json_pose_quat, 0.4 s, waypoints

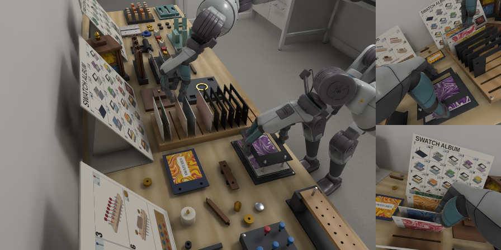R 953 -87 108, 10 28 -95, 93 -37 -2, 0, tips 22 45 154, 24 72 155, 9 54 93. L 790 194 65, 1 -11 -99, -98 18 -3, 98, tips 21 3 153, 30 -116 155, 6 -116 154. Base. Camera 1245 590 650, -33 -66 -67, -89 45 -1
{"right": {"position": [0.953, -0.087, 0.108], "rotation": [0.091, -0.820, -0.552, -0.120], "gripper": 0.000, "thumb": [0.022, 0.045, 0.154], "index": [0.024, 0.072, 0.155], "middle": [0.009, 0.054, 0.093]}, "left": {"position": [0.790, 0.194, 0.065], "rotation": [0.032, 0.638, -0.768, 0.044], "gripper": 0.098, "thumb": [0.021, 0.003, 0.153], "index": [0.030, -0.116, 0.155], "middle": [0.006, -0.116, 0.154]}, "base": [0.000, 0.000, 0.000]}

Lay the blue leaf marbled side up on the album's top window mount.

{"right": {"gripper": 0.001, "thumb": [0.022, 0.046, 0.154], "index": [0.024, 0.071, 0.155], "middle": [0.009, 0.054, 0.092]}, "left": {"position": [0.790, 0.195, 0.061], "gripper": 0.083, "thumb": [0.022, -0.015, 0.155], "index": [0.029, -0.102, 0.156], "middle": [0.006, -0.113, 0.154]}}
